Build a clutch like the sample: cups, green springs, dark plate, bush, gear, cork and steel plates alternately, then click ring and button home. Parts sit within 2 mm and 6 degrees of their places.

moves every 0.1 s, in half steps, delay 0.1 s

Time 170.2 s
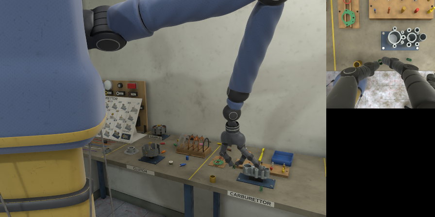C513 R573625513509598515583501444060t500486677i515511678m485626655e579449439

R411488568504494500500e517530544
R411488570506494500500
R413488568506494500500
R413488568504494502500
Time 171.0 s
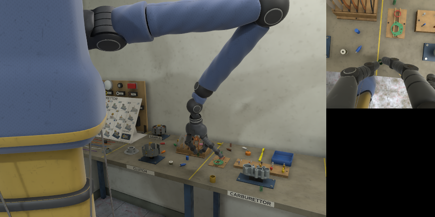C513 R535621543507597522587505451060t500486677i515511678m485626655e586463464

R413486566504494500500
R411488568506494500500
R411488568506494500500
R411488566504494500500
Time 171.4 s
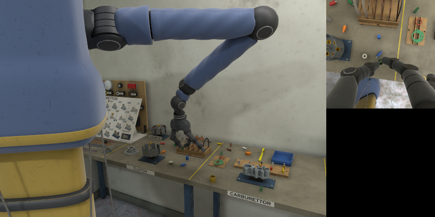C513 R516619558506596526589506455060t500486677i515511678m485626655e588472485

R411486566504494500500
R411486568504494500500
R411486566504494498500e472536624
R413486566504496498500
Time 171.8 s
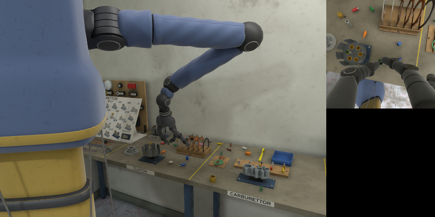C513 R497617573505596529591508459060t500486677i515511678m485626655e584482511

R413490568504496500500
R419506561504494500500
R429524551
R455542531502498500500
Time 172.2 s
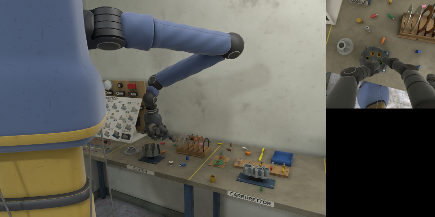C513 R479616587504595532593508463060t500486677i515511678m485626655e575490538

R482548510
R498530496
R500508496502500500500
hold
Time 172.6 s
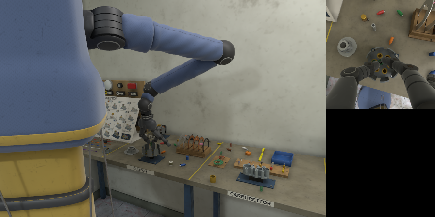C513 R474625592504595532593508464060t500486677i515511678m485626655e570496546

R496496498
R496498500
R498504514
R498510526e496498510
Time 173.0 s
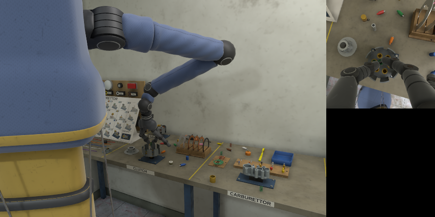C513 R474626592504594533593509464060t500486677i515511678m485626655e569496546

R498516522
R498522512
R498524502
R500524498
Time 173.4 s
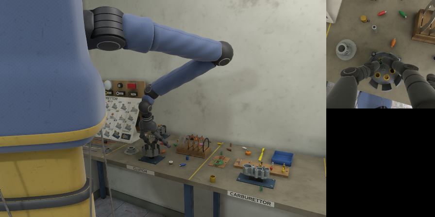C513 R473630597504594533593509464060t500486677i515511678m485626655e568497549

R498518498
R496510498
R498506498
R498504498
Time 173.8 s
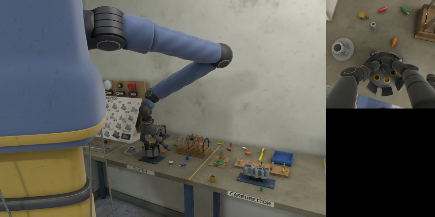C513 R473634597504594533593509464060t500486677i515511678m485626655e567500549

R498502498
R498502496
R500504496t500499501i500494497
R498506496i500493496
